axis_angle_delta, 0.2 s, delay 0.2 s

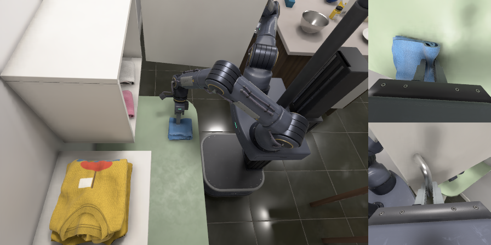R 227 -169 1171, 43 70 -57, 85 -53 0, 12. L 458 -8 821, 2 40 -92, -4 -92 -40, 18. Base. Camera 532 553 1735, -10 -51 -85, -100 5 9

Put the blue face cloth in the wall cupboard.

right position: 0.0 0.0 0.0; rotation: 0.79 0.59 -0.18 0.3; gripper: 0.0
left position: 0.0 0.4 -0.1; rotation: 0.99 -0.14 0.00 2.6; gripper: 0.6
base: 0.0 0.0 0.0
